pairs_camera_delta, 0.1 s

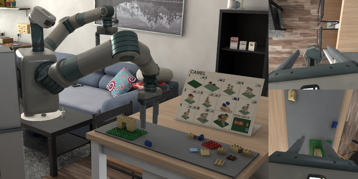R 72 164 1677, -2 97 26, -67 18 -72, 78. L -168 -225 2171, -1 97 25, 86 14 -49, 128. Base. Camera 1546, 1 -97 -26

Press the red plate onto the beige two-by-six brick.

R: position x=+68 y=+12 z=-27 rotation rx=-0.2 ry=+3.0 rz=+0.3 | L: position x=+0 y=+0 z=+0 | base forward=+0 left=+0 turn_left=+0.0
